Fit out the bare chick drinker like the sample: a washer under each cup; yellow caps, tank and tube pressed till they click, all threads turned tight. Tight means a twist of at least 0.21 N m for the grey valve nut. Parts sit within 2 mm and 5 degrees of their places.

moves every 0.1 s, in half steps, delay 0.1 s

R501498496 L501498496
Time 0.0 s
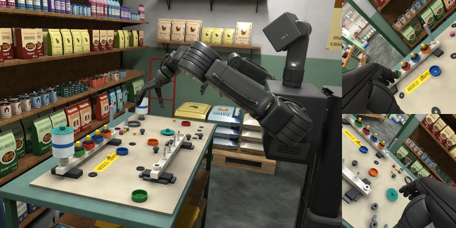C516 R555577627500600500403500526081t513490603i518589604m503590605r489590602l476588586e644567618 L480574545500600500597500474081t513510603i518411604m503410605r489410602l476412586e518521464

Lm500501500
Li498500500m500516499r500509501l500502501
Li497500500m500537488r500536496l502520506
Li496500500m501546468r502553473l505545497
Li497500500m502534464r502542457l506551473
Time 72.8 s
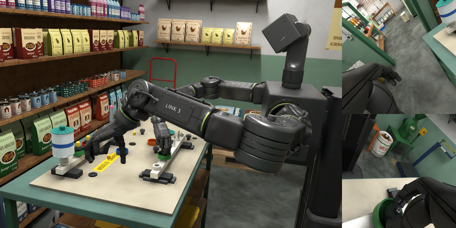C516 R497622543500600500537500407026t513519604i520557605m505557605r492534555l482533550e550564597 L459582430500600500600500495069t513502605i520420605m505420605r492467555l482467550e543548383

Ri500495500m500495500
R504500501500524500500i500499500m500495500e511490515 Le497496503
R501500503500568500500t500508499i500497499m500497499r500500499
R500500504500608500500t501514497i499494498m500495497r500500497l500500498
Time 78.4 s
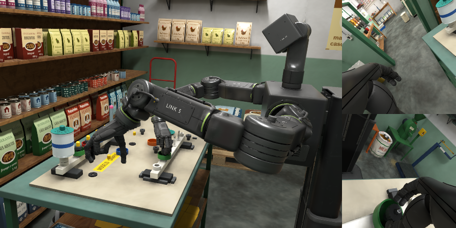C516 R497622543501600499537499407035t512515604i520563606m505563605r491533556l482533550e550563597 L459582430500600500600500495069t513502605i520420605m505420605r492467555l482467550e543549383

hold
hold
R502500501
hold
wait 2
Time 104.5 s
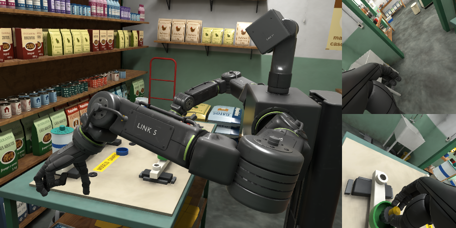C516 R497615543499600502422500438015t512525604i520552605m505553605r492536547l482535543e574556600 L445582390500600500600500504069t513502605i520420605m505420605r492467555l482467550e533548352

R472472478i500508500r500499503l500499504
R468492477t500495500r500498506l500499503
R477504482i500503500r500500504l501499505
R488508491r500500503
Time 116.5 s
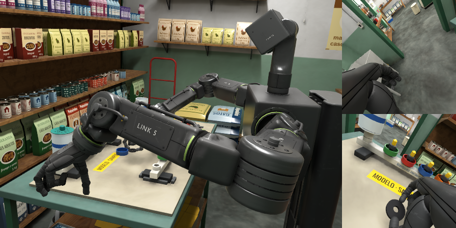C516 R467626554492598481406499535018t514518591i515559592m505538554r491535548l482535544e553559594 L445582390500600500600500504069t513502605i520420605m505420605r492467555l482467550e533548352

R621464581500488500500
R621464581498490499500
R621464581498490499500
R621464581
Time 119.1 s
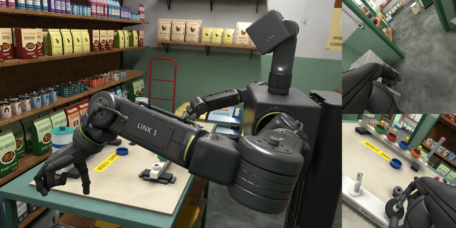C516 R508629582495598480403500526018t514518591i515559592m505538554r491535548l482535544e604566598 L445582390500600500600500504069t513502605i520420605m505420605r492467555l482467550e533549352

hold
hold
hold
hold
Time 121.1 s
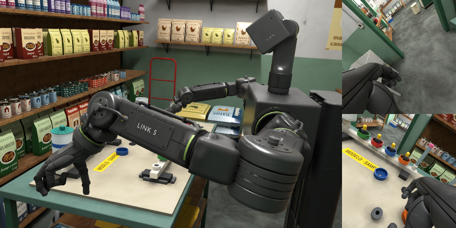C516 R488618594494598480405501532032t513509591i513570591m505536562r492534555l482533550e586561601 L445582390500600500600500504069t513502605i520420605m505420605r492467555l482467550e533548352

R380552565501510503500
R383554564501510503500
R388552562501510503500e363508471
R397550557
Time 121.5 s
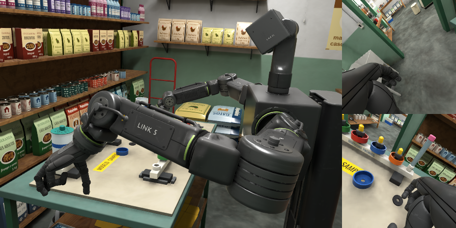C516 R469627604493598479407501536032t513509591i513570591m505537562r492534555l482533550e565560598 L445582390500600500600500504069t513502605i520420605m505420605r492467555l482467550e533549352

R413542548504506501500
R434532539504506501500
R461520523
R482510512
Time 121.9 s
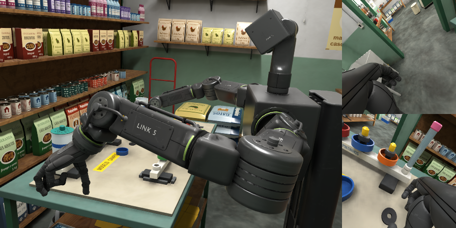C516 R456632611493598480408501539032t513509591i513570591m505537562r492534555l482533550e550564593 L445582390500600500600500504069t513502605i520420605m505420605r492467555l482467550e533549352

hold
hold
hold
hold
hold
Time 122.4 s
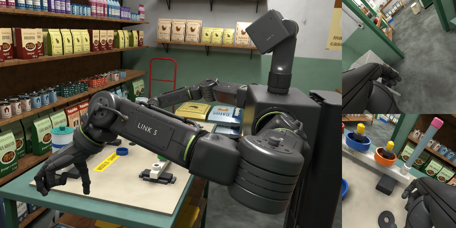C516 R455633611492598481408500539032t513509591i513570591m505537562r492534555l482533550e549565592 L445582390500600500600500504069t513502605i520420605m505420605r492467555l482467550e533549352

hold
R501498496
hold
hold
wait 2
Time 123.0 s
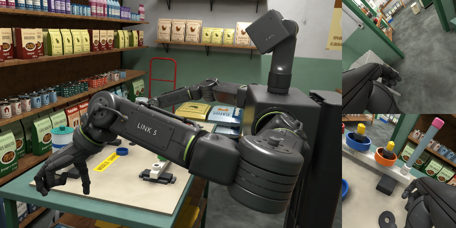C516 R455633611492598481408500539032t513509591i513570591m505537562r492534555l482533550e548565592 L445582390500600500600500504069t513502605i520420605m505420605r492467555l482467550e533549352

R503520499
R503542499499500502500
R503558499
R502562501
R502550501
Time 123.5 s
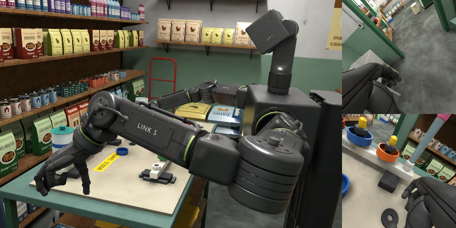C516 R455639611491598481408500539032t513509591i513570591m505537562r492534555l482533550e547570591 L445582390500600500600500504069t513502605i520420605m505420605r492467555l482467550e533549352

R503538499
R503520499
hold
hold
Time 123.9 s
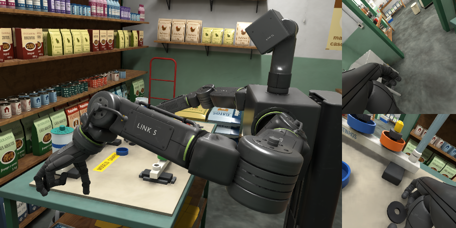C516 R455646611491598481408500539032t513509591i513570591m505537562r492534555l482533550e546573589 L445582390500600500600500504069t513502605i520420605m505420605r492467555l482467550e533549352

hold
Rt500503500i500497500
Rt500505500i500495500
R503498499500502500500
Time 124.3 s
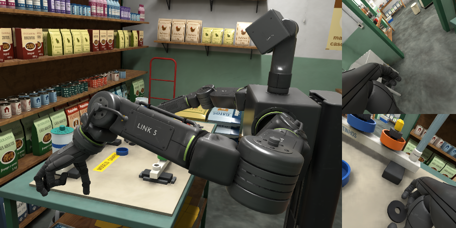C516 R455646611491598481408500539028t513511591i513567592m505537562r492534555l482533550e546573589 L445582390500600500600500504069t513502605i520420605m505420605r492467555l482467550e533549352

Rt500504500i500495500
R503498499t501504500i501495500
Ri501495500
R503498499500502500500t501503500i501495500
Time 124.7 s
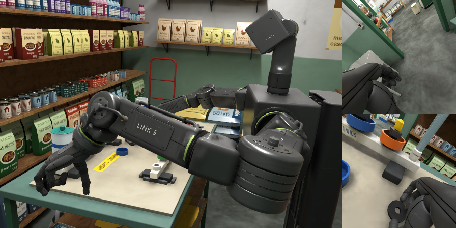C516 R455646611491598481408500540021t514516591i514561592m505537562r492534555l482533550e546573589 L445582390500600500600500504069t513502605i520420605m505420605r492467555l482467550e533549352

Ri500495500
Rt499498499i500499499
Rt499501499i500497498m500500499r500500499l500500499
R503500499500502500500t500503499i501497498m500500497r500500497l500500498
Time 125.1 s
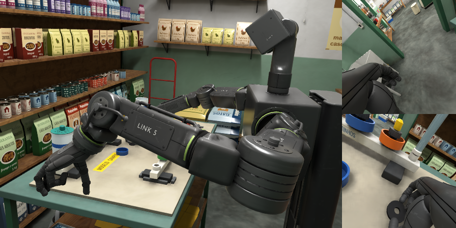C516 R455646611491598481409500541019t513515590i514558591m505537562r492534555l482533549e546573589 L445582390500600500600500504069t513502605i520420605m505420605r492467555l482467550e533549352

R503498499i500496499
R503488499t500503499i501495499m500500497r500500498l500500498
R503478499m500500497r500500498l500500498
R511456498r499500498e514466514
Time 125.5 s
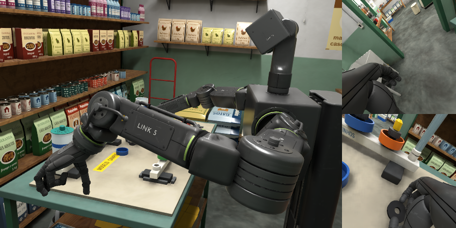C516 R455644611491598481409500542018t514517591i514559591m505537558r492534552l482533547e546572590 L445582390500600500600500504069t513502605i520420605m505420605r492467555l482467550e533549352

R526438495500498500500m500500497r499500498l500500498e529452524
R553426490500496500500
R580426486500496500500
R602434481500496500500m500501499r500501499l500501499
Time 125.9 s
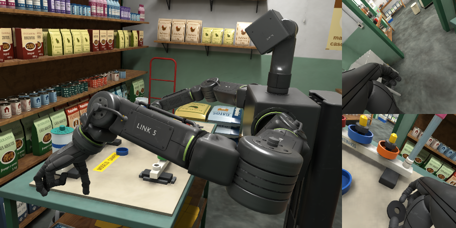C516 R461634610491598481409500540018t514517591i514559591m505537555r491534550l482533545e555563595 L445582390500600500600500504069t513502605i520420605m505420605r492467555l482467550e533549352

R614442477500496500500
R619446475498494499500
R621448476498494499500
R621448476498494499500
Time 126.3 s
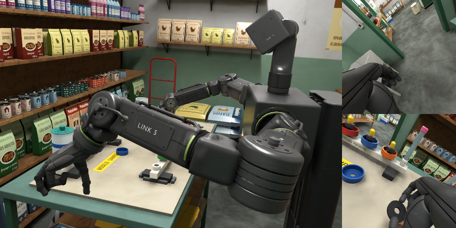C516 R479625607491598481408499538018t514517591i514559591m505538555r491535549l482534544e576560600 L445582390500600500600500504069t513502605i520420605m505420605r492467555l482467550e533549352

R620448478
R620448478499494497500
R620448478499494497500e624536479
R616460478e616544472
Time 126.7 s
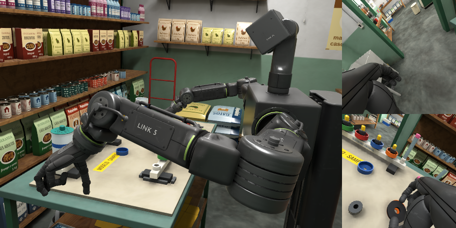C516 R498617603492598481407499536018t514517591i514559591m505538555r491535549l482534544e598564599 L445582390500600500600500504069t513502605i520420605m505420605r492467555l482467550e533549352

R607476479501494498500e605542468
R581504484
R553524490
R527524496498498499500
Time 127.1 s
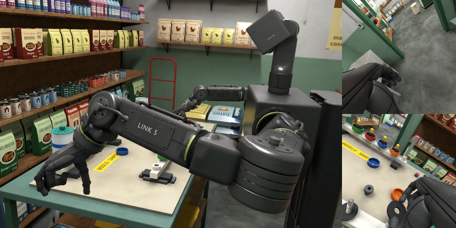C516 R512616601493598481406499534018t514517591i514559591m505538555r491535549l482534544e612570595 L446582390500600500600500504069t513502605i520420605m505420605r492467555l482467550e533549352

R513516499
hold
hold
hold
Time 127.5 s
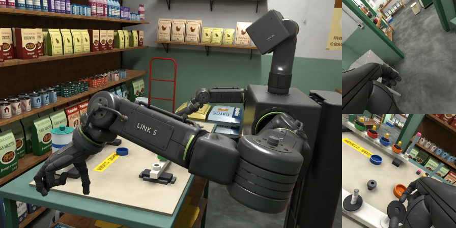C516 R514618600493598480406500533018t514517591i514559591m505538555r491535549l482534544e614570594 L445582390500600500600500504069t513502605i520420605m505420605r492467555l482467550e533549352

hold
R500502500
R499506502
R501512503
R502520501
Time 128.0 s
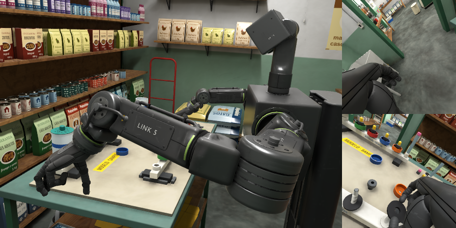C516 R514619601493598480406500533018t514517591i514559591m505538555r491535549l482534544e613570594 L445582390500600500600500504069t513502605i520420605m505420605r492467555l482467550e533549352

R503534499
R503546499
R503556499
R502558501
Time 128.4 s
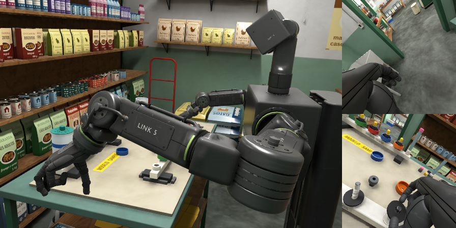C516 R514625601493598480406500533018t514517591i514559591m505538555r491535549l482534544e612569595 L445582390500600500600500504069t513502605i520420605m505420605r492467555l482467550e533549352

R503546499
R503532499
hold
hold
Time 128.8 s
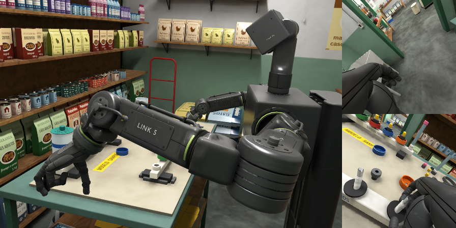C516 R514632601493598480406500533018t514517591i514559592m505538555r491535549l482534544e611569596 L445582390500600500600500504069t513502605i520420605m505420605r492467555l482467550e533549352

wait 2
Rt499501499i500497499
Rt499500500i500499500
Rt500499500i500501500
R502498501500502500500t500498500i500502500
R502492501t500497500i500503500
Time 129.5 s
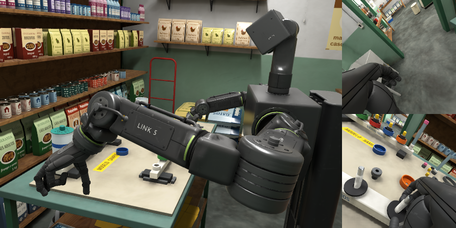C516 R514632601493598480406500533019t514517591i514559591m505538555r491535549l482534544e611569596 L445582390500600500600500504069t513502605i520420605m505420605r492467555l482467550e533549352

R502482501t500496500i500506500m500500501r500500501l500500501
R503464499t498495500i499507500m500499504r500500503e510506495
R501448498t499497500m500499506r500500503l501498503e510506495
R497432501503500499500r500500503l501498503e508506497
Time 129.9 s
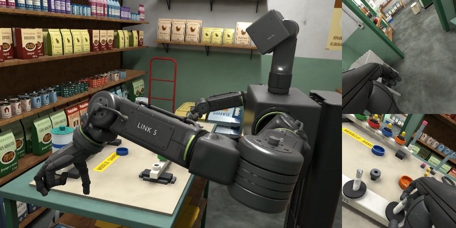C516 R514629601493598480406500534027t513512591i514566592m505537557r491535551l481534545e612569595 L445582390500600500600500504069t513502605i520420605m505420605r492467555l482467550e533549352

R490424503507498498500m500500503r500500503e493502502
R467424513510498495500m500500502
R441432524513498494500r500500502l500500502
R415456536513500494500
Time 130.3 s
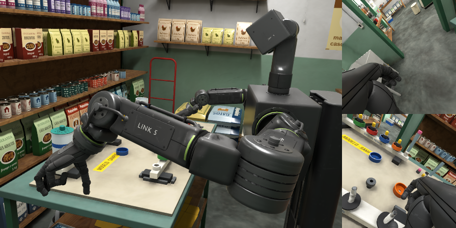C516 R511617602494599484406500534028t513511591i513568591m505536562r492534554l482532548e609568596 L446582390500600500600500504069t513502605i520420605m505420605r492467555l482467550e533549352

R401486541515500495500
R395512545515500495500r500499501
R395530545517498496500
R405542540516498498500
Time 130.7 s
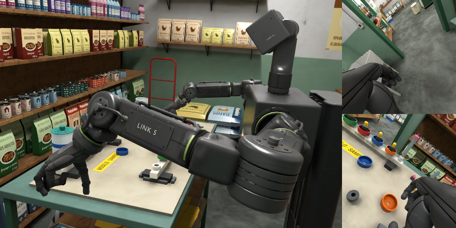C516 R495615609498600491406501533028t513511591i513568591m505536562r492534556l482532550e590562601 L445582390500600500600500504069t513502605i520420605m505420605r492467555l482467550e533549352

R419554533514498497500
R446558524511500498500
R469554514509500499500
R487538506506500500500
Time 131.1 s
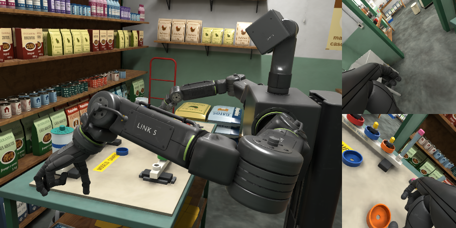C516 R483623615501600498405501532028t513511591i513568591m505536562r492533556l482532550e576560600 L445582390500600500600500504069t513502605i520420605m505420605r492467555l482467550e533549352

hold
R500506500
hold
hold
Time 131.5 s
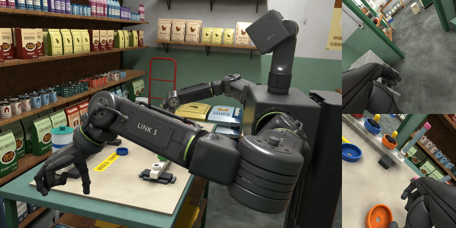C516 R482627615500600500405500532028t513511591i513568591m505536562r492533556l482532550e575560600 L445582390500600500600500504069t513502605i520420605m505420605r492467555l482467550e533549352

hold
Rt501499503i500503504m500500504
Rt502493510i501510511m499504520
Rt501486513i503516512m499521536
Rt500482509i504516507m500541536
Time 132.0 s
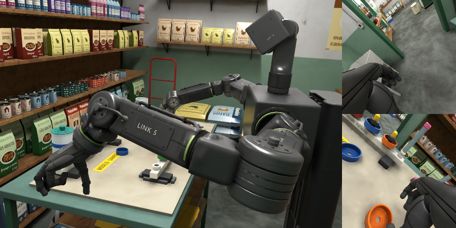C516 R482627615500600500405500532044t515504601i514580603m504541584r492533556l482532550e575560600 L445582390500600500600500504069t513502605i520420605m505420605r492467555l482467550e533549352

Rt499486503i505509502m501543522
Rt498493499i504503500m501531505
Rm501517500
Rt499499500
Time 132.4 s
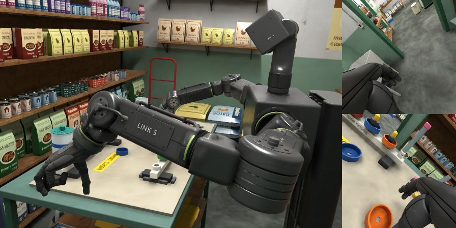C516 R482627615500600500405500532081t513490603i520589604m505586605r492533556l482532550e575560600 L445582390500600500600500504069t513502605i520420605m505420605r492467555l482467550e533549352

R503502499t500504501i500498501m500496500
R503522499t500506501i500495501m500496500
R504546501m500496500e481504499
R504564501t500503501i500499500e473506498
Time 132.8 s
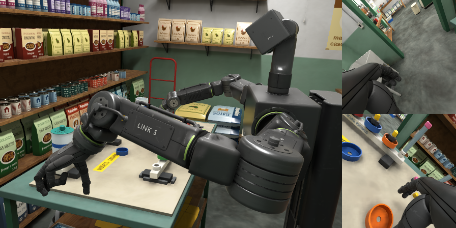C516 R482630615500600500405500532076t512496604i520584605m505585605r492533556l482532550e574561600 L445582390500600500600500504069t513502605i520420605m505420605r492467555l482467550e533549352

R504568501t500507501i500498501m500496500r500500498l500501499e474510494
R503556499t500501500i500499500m500500499r500500499l501500500e478514496
R503542499t500505500i500497500m500499500e484516496
Rt500505500i500496500m500498500r500500498l500500498
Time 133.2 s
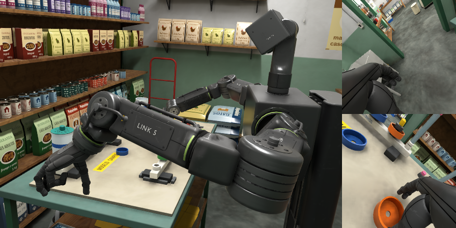C516 R482640615500600500405501532070t512499605i520582606m505583605r492533555l482533550e571562600 L445582390500600500600500504069t513502605i520420605m505420605r492467555l482467550e533549352

R503510499t500497499i500500499m500499500r500500501l500500501
Rl500500501
Ri500502500m500501500
Rt500498500
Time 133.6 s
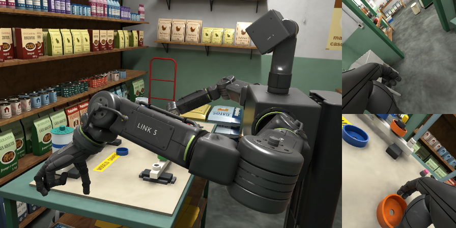C516 R482641615500600500405500532072t512497604i520583605m505582605r492533556l482533550e570563600 L445582390500600500600500504069t513502605i520420605m505420605r492467555l482467550e533549352

hold
Rt500506500i500495500m500495500
Rt500506500i500496500
R500498500502502501500t500505500i500496500m500495500
Rt500505500i500496500m500495500
